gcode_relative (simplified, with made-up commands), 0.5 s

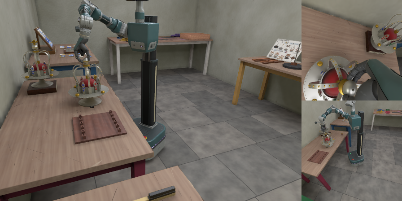R 585 -38 1022, -16 34 -93, 38 -84 -38, 30, tips 15 24 124, 24 68 125, 6 70 125, -10 43 56, -22 42 51. Base. Camera 1420 993 1308, -77 -49 -40, -55 84 3

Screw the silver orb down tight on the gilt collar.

G91 G1 X-1.8 Y-0.7 Z0.0 A0.0 B-0.1 C-46.8 S14.9
M100 (base) 0.2 -0.1 0.0
